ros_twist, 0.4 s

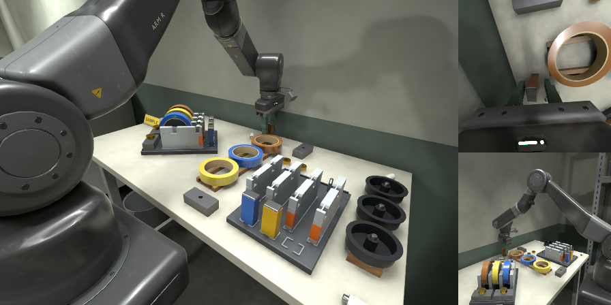R 725 -19 40, 12 -2 -99, -97 22 -12, 40. Base. Camera 21 -290 331, 75 47 -46, 54 -84 1

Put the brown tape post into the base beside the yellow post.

twist: {linear: {x: -0.001, y: -0.002, z: 0.000}, angular: {x: 0.00, y: 0.00, z: 0.00}}
gripper: {position: 0.000}
cmd_vel: {linear: {x: 0.000, y: 0.000}, angular: {z: 0.000}}
